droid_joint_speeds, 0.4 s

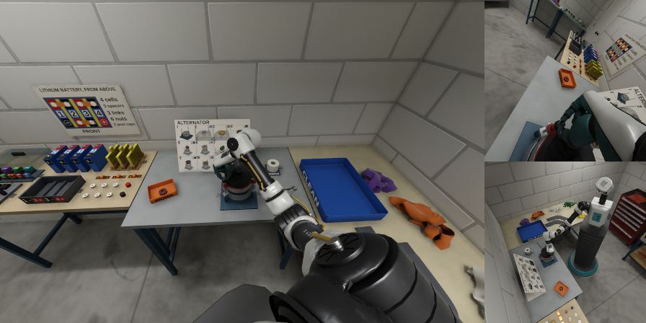R joints 27 26 96 51 -92 -34, 522 -304 182, -1 0 -100, 72 69 -1, 1, tips 14 35 124, 16 59 126, 6 44 72, -10 40 64, -21 39 58. Torso joints 443. Base. Head -37 41. Camera 60 -56 733, 60 -45 -66, -60 -80 0

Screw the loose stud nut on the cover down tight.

[-0.18, -0.58, 0.28, -1.71, 0.07, 1.58, 1.00, 0.000, 0.000, 0.000, 0.000, -0.003, -0.002, 0.000, 0.001, -0.009, 0.000, 0.000, -0.011, 0.001, 0.000, -0.006, 0.000, 0.000, 0.000, 0.000, 0.00, 0.00]
